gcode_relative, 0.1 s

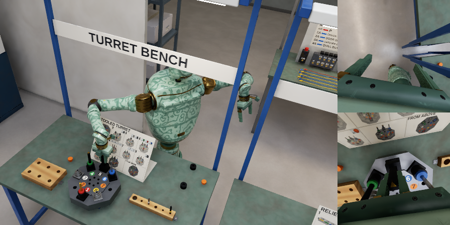R 155 -558 178, 0 0 -100, 80 60 0, 20. L 338 367 330, 31 11 -94, 30 -95 -1, 110. Base. Camera 1318 -885 1511, -65 43 -63, 50 86 7

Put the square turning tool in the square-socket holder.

T1 G91 G1 X-0.4 Y0.0 Z-1.8 A0.0 B0.0 C0.0 S0.3
